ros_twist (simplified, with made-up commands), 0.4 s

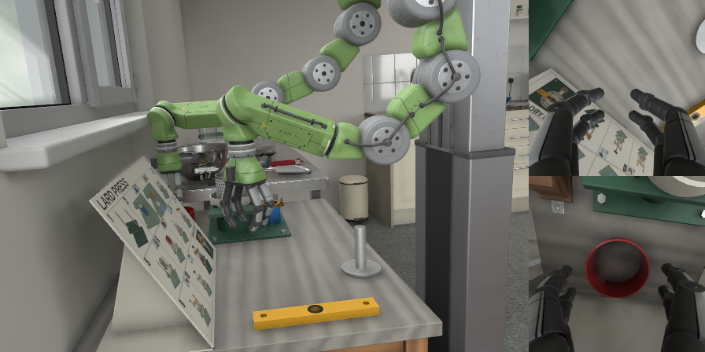R 664 -216 93, 0 0 -100, -15 99 0, 126, tips 19 -71 147, 18 72 147, -18 72 147, -18 -72 147. L 453 139 115, 0 0 -100, -71 71 0, 37, tips 18 27 146, 18 -26 147, -18 -26 147, -18 27 147. Base. Camera 480 1002 399, -8 -98 -21, -99 10 -7

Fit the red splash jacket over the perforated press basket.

right_twist: {linear: {x: 0.000, y: 0.002, z: -0.023}, angular: {x: 0.00, y: 0.00, z: 0.00}}
right_gripper: {position: 0.126}
right_thumb: {thumb_x: 0.000, thumb_y: 0.000, thumb_z: 0.000}
right_index: {index_x: 0.000, index_y: 0.000, index_z: 0.000}
right_middle: {middle_x: 0.000, middle_y: 0.000, middle_z: 0.000}
right_ring: {ring_x: 0.000, ring_y: 0.000, ring_z: 0.000}
left_twist: {linear: {x: 0.000, y: 0.000, z: 0.000}, angular: {x: 0.00, y: 0.00, z: 0.00}}
left_gripper: {position: 0.037}
left_thumb: {thumb_x: 0.000, thumb_y: 0.000, thumb_z: 0.000}
left_index: {index_x: 0.000, index_y: 0.000, index_z: 0.000}
left_middle: {middle_x: 0.000, middle_y: 0.000, middle_z: 0.000}
left_ring: {ring_x: 0.000, ring_y: 0.000, ring_z: 0.000}
cmd_vel: {linear: {x: 0.000, y: 0.000}, angular: {z: 0.000}}
